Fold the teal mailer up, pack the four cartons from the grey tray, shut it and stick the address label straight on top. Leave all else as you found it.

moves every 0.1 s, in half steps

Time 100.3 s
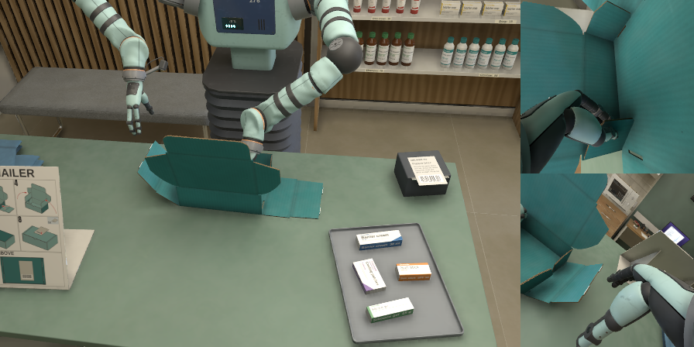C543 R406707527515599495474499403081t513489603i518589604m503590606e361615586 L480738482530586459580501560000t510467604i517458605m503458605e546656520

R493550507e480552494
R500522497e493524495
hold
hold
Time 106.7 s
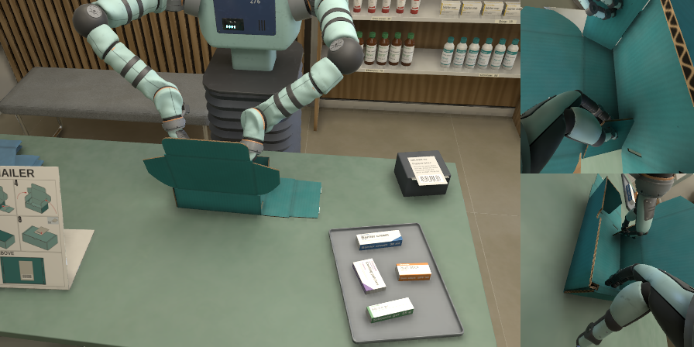C543 R432734509473596489573513433081t513489603i518579605m504587605e378642555 L480738482530586459580501560000t510467604i517458605m503458605e546656520

R478498491500444500500t500507502i500496501m499497501e507458499
R485500487500442500500t500508502i500495501m500496501
R487502482499442499500t500509502i500493500m500494500
R488500481496444498500i500493500m500496500
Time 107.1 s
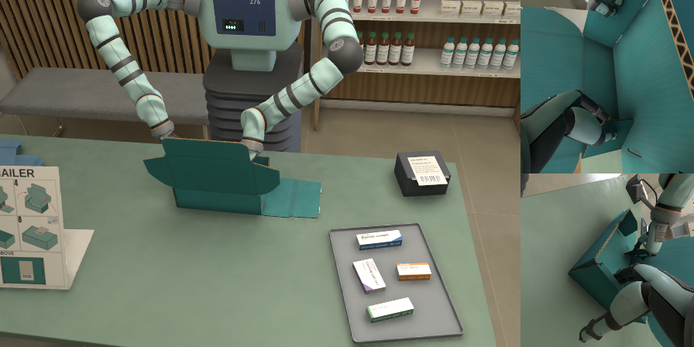C543 R429734506481595477595512470070t513498605i518578605m503582605e384632552 L480738482530586459580501560000t510467604i517458605m503458605e546656520

R495502488494462497500t500503501i500493500m500497500
R504506496496482496500t500504501i499491500m500497500
R510508499496492493500t500505501m500497500
R511508500495496491500t500506501i499492500m500497500
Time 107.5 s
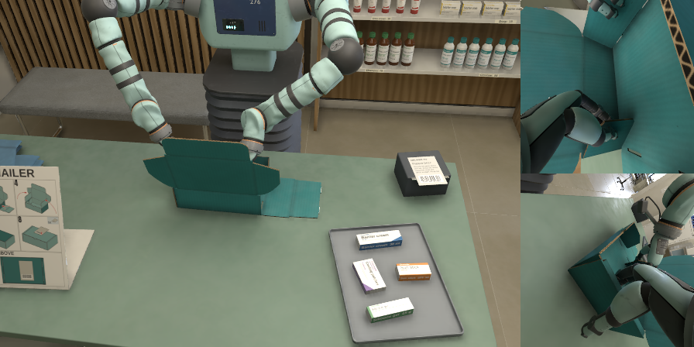C543 R431736504489595471598507484060t513502606i517572605m503578605e388631550 L480738482530586459580501560000t510467604i517458605m503458605e546656520

R511510500496498493500t500507500i500493500m500496500
R508508500499500493500t500507500i500493500
R510506499499500493500t500507499i500494500m500496500
R510506499499500493500t500507499i500493500m500496500
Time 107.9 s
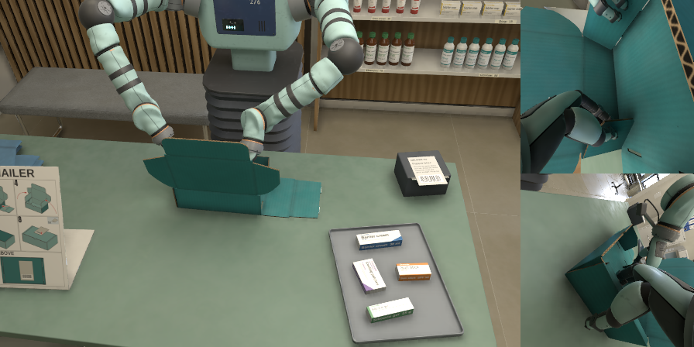C543 R434737504494595469599501484047t513511606i517566605m503574605e385636551 L480738482530586459580501560000t510467604i517458605m503458605e546656520

R506504500t500507498i500493499m500495499
Rt500508498i500491498m500494499
Rt501514496i500485497m500487499
Rt501514496i500484497m500488499
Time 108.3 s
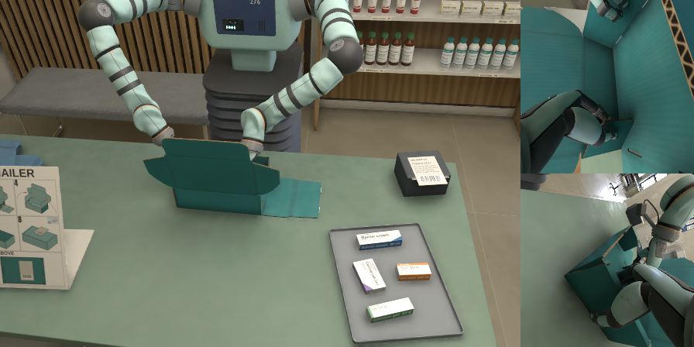C543 R435738504495595469599500484031t513520604i517560604m504567604e384638552 L480738482530586459580501560000t510467604i517458605m503458605e546656520

Rt501513496i500485497m500489499
Rt500510497i500486497m500492499
Rt500509498i500486497m500493499
Rt501509497i500487496m500494499
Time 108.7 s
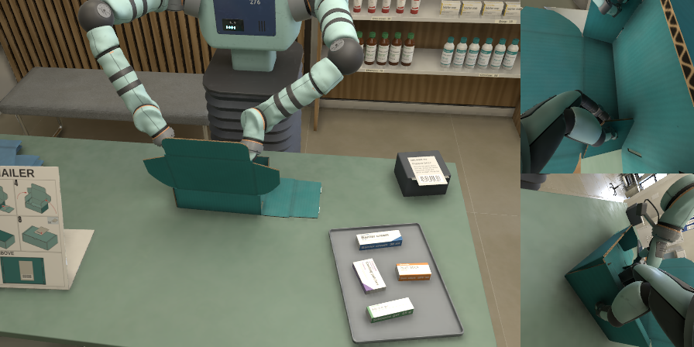C543 R435738504495595469599500484009t514531601i518550604m504554603e384638552 L480738482530586459580501560000t510467604i517458605m503458605e546656520

R500502500t501511496i499486495m500494499
R500506500t501513495i499484494m500494499
R500510500t501514495i499483494m500495499
R500514500t502516494i499483493m500495499
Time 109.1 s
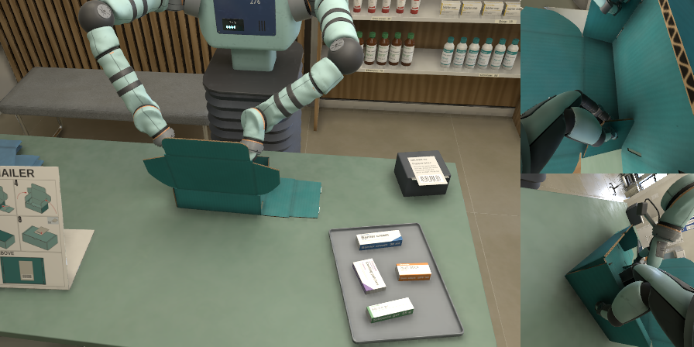C543 R435738504495595469599499484004t514531601i519548605m503549603e384639552 L480738482530586459580501560000t510467604i517458605m503458605e546656520

R500518500t502518492i498482492m500495499
R499522501t503520491i496482492
R499524501t502520491m500495499
R499524499t504521491i498481491
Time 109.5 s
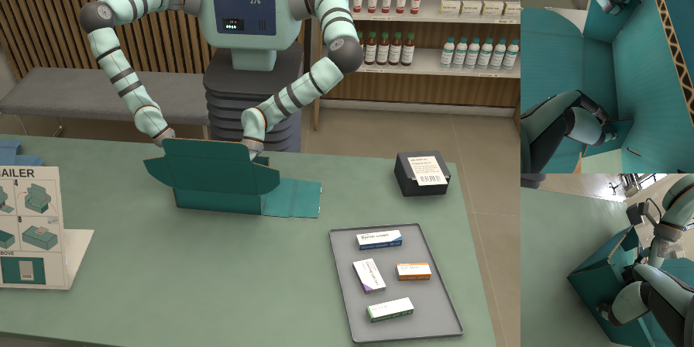C543 R435739505496595469599499484003t511531602i516546604m503548603e383640552 L480738482530586459580501560000t510467604i517458605m503457605e546656520

R497522497t505522490i500480490m501494497
R496522496
Rt505524488i499479489
hold
Rt505526487i499478489m500494498 L499500496500500500500
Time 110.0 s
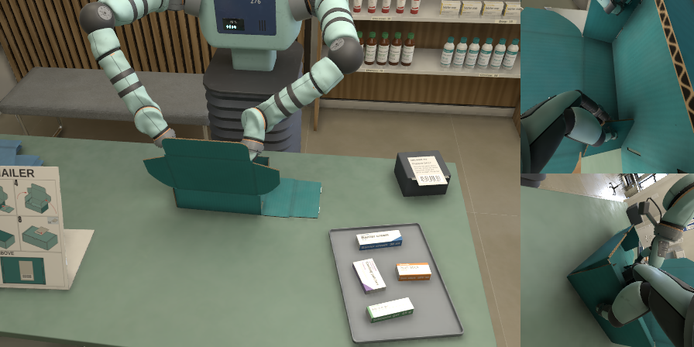C543 R435740504496595469599499484003t511531602i518546604m504547603e383640552 L481738482530586459580501560000t510467604i517458605m503457605e546656520

hold
Rt506527486i498477488m500493497
hold
L499500499500500500500
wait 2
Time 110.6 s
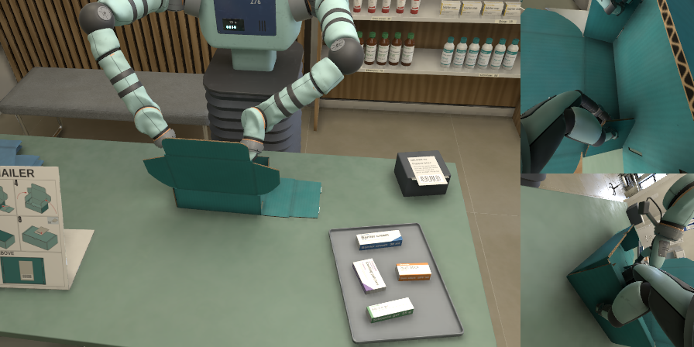C543 R435740504496595469599499484003t512530602i518545605m503547603e383640552 L480737482530586458580502560000t511467604i517458605m503457605e546656520

hold
hold
R497512500t504522490i498481490m500496498 L501508499503500500500t503480491i499512494m501507496
R500504500t503517493i499485493m500498499 L501516499t501500500i500501500m500501500
R500504500t503513496i499487495m500499500 L503516500504500499500t500501500i500499500m500499500
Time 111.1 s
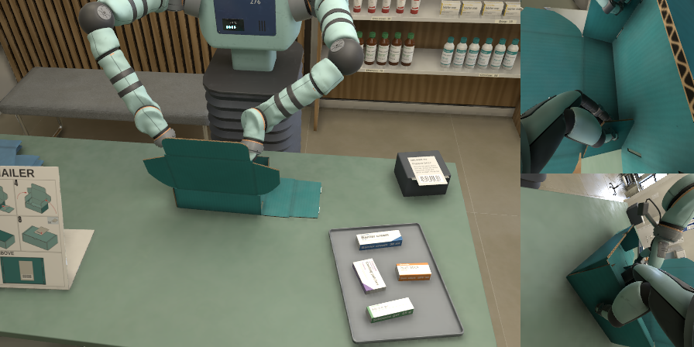C543 R435739505495595469599500484004t511530602i515546605m503547603e383640552 L480739482530586459580501560000t509469605i518458605m503457605e546657520

Rt503510497i500489496 L503514500t501501500i500498500m500498500
Rt503509497i502490496m501500500 Lt501500500i500497500m500497500
Rt502508498i499491496 Lt501501500i500497500m500497500
Rt501507498i499492497 Lt502507499i500491500m500490500
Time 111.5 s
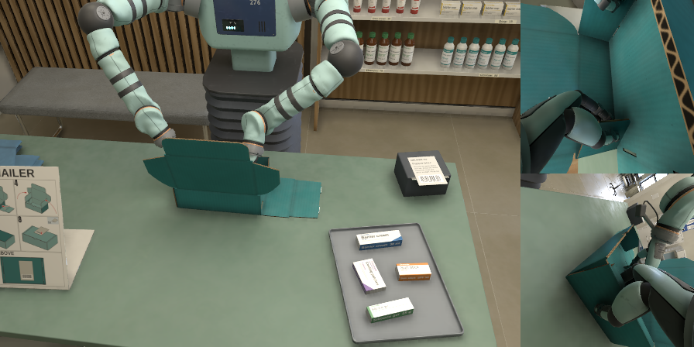C543 R435739504495595469599500484005t512529603i518546605m504548603e383639552 L481740482530587460580500560003t510470605i518455605m503454605e546657520

Rt501506498i500493497 L500492503t503510499i500490500m500490500
Rm499501501 L500470503500504500500t503510499m501492500
Rt501506499i500493498 L501446504500510500500
Ri499494498 L504418507501522501500i500498500e530430500
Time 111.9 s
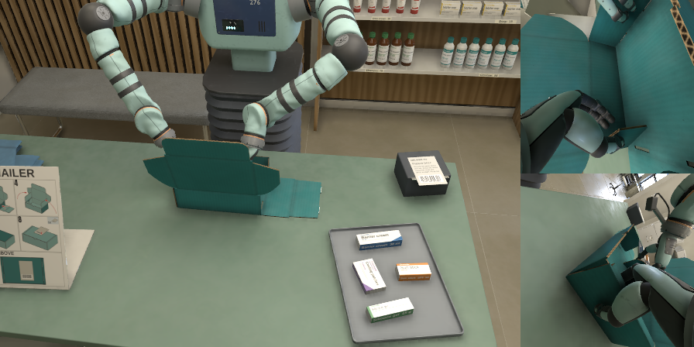C543 R435739504495595469599500484006t512529603i518546605m503548604e383640552 L481734482528587459582500557023t513481604i518446605m503445605e548653520

L497404511504534502500t500499500e531412504
Rt501505499 L458428514515542502500t500497501e491424502
L422460512524546502500t499496501e445438499
Rt501508498i500492498m500498500 L420482508521538502500e429454500
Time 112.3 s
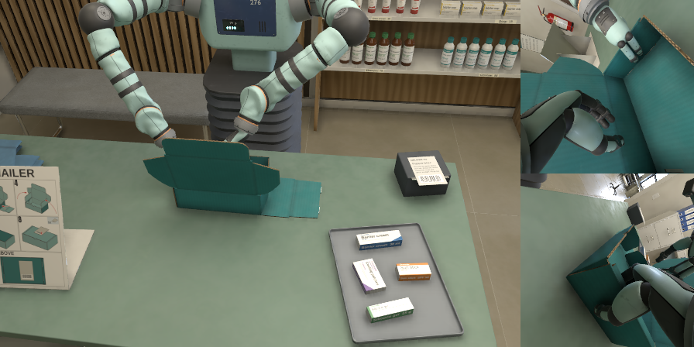C543 R435740504495595469599500484006t512528603i517546605m503549604e383640552 L470719485513592463596497527022t513479605i518445605m504444605e547636520

L435492506517526504500e429466503
L447496508514522503500e422464507
L452496507511520503500t500499500e416464515
L446494501511520503500e470528497
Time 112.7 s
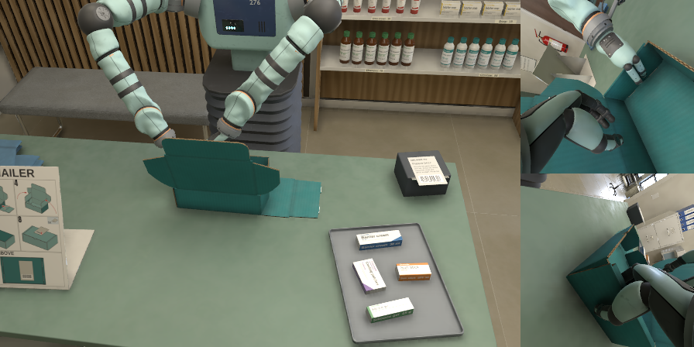C543 R435739504495595469599500484005t512529603i518546606m503548604e383640552 L459719486507595470599497512020t513477605i518445605m504444605e530628522

L426492503517528504500e508610482
L415498511525538504500e485636489
L432518511522534504500
L457544510514520503500
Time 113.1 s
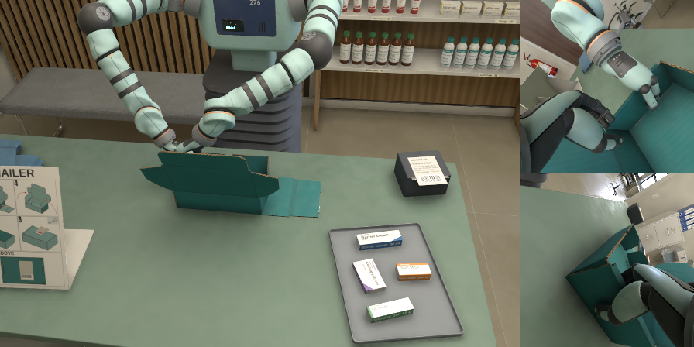C543 R435739504495595469599500484005t512528603i518546606m503547604e383640552 L441721488499599485599499487020t513477605i518445605m504444605e526651521

L479548506506508503500
L496534504
R501506501 L503522503
R501508501 L503518500
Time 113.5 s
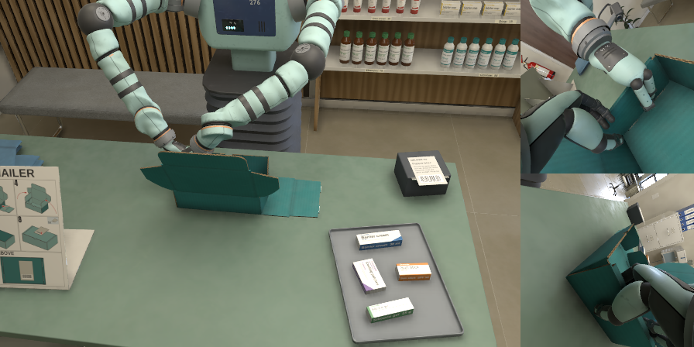C543 R435740504495595469599500484005t512528603i518545606m503547604e383640552 L439728488498599487599500485019t513477605i518445605m504446604e522660523

R500512503 L501522501
R500514500 L501530501m500496502
R500516500m500501500 L503530500i500499501
R500516500 Lm500494503
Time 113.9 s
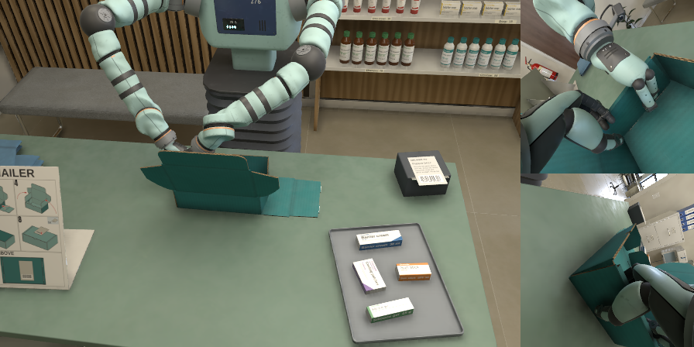C543 R435741505495595469599500484006t511528603i518545606m503548604e383642552 L439729488495599486599503485017t513477605i517446605m503448603e522662523

R499514499t503509497m500499499 L503528500502502493500i500497501m500493504
Lm500492504
hold
Li501497501m501491505
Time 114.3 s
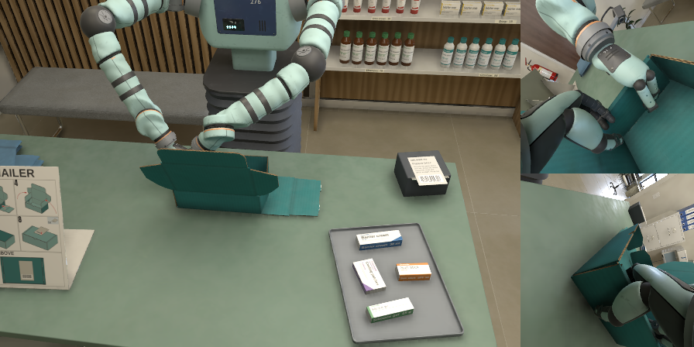C543 R435742505495595469599500484005t511528603i518545606m503547604e383643551 L439729488495599486599503484018t513477605i517445605m503448603e523663523

R499500499 Li501497500
Lm501491505
Rm500500501 Lm501491504
Lm501491504
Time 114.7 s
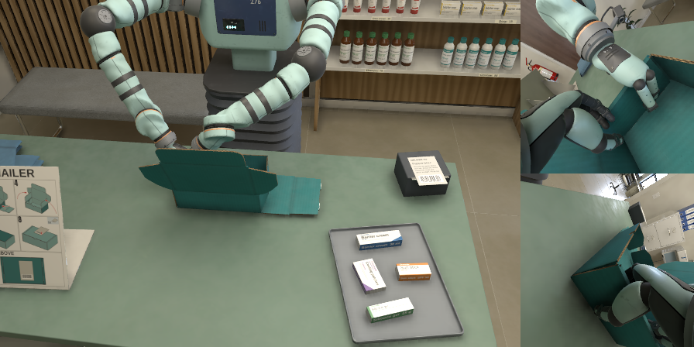C543 R435742505495595469599500484006t511528603i518545606m503547604e383642551 L439729488494599486599503484020t513477605i518443605m504446605e523663523

Lm501491504
R499500499
Li499501500
hold
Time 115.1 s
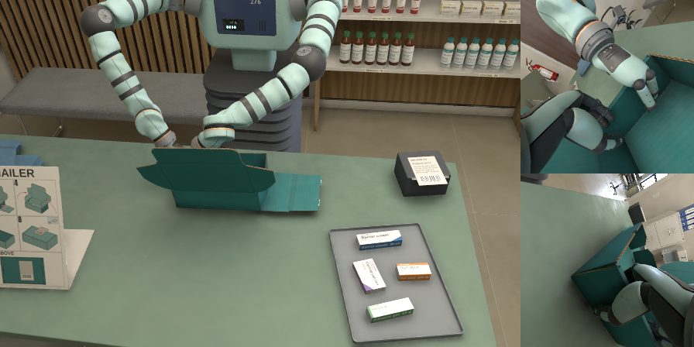C543 R435742505495595469599500484006t511528603i518545606m503547605e383642551 L439729488494599486599504484021t513477605i518443605m504443606e523663523

hold
R501504499t502506498i499496498 L504504502t500504500i500497500m501490502
R501506499t500501500i500499500 L510478502500500492500t500510500i500491500m501485500
Rt500499500i500501500m500501500 L531446504497496494500m501486499
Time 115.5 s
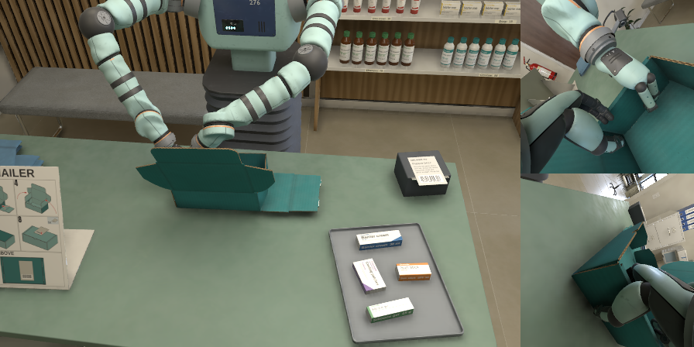C543 R435743504495595470599500484007t512527603i518546606m503547605e383643551 L440726488496599486599501485035t513482605i518438605m504432608e524661522

Ri500502500m500502500 L563426510493494498500m500489498
Rt500498500i500502500m500503500 L602442510491496502500m499502498e605432487
Rt500497500i500503500m500504500 L629468504493498504500m499508499e623458501
Rt500492500i500510499m500509500 L637486496494498505500e630488514
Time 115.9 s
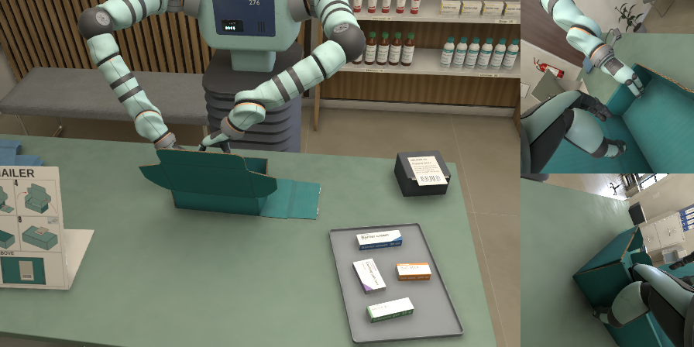C543 R435743504495595469599500484013t512524604i518549606m503551605e383643552 L463716488494598479599503488041t513487605i517435605m503431606e546646520

R504494502t501487501i500517500m500514501 L638496493494500505500e626506525
R501480501500500503500t501485501i500518500m500516501 L636498491495500507500e623514536
R499460501t501490501 L636498491495500507500e616518546
R498440504t500496500 L636500494494500505500
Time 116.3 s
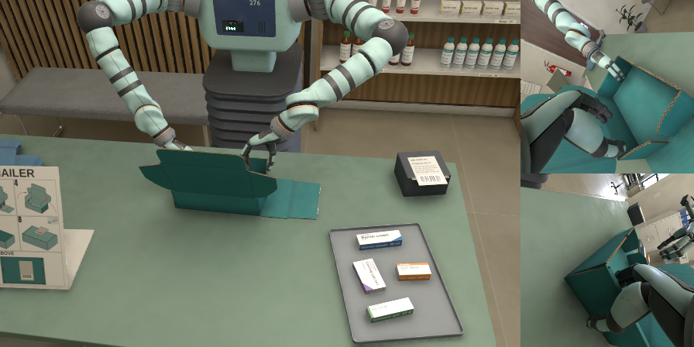C543 R435737504494595469599501484044t512510605i518567606m503567606e383638552 L492715486489596474599508488040t513487605i517435605m503434606e574647527

R503424503i499502500 L635504498493500507500
R514414498506500497500 L629528504495502510500
R532416490512504495500 L619550505498504510500
R569452469523508492500e619446464 L600558506500504508500e542550546
